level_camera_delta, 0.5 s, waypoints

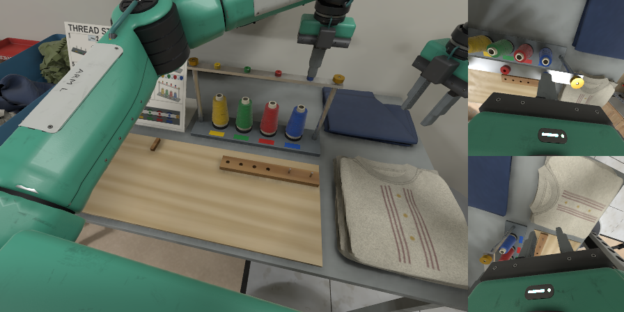R 380 282 359, 0 100 0, 29 0 -96, 42. L 205 292 530, 0 100 0, 98 0 -21, 0. Base. Head 15 50. Camera 538, 1 77 64, 100 -1 0

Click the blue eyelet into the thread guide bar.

R500500501500500500500 L469475486499500501501 B500500500 E499500
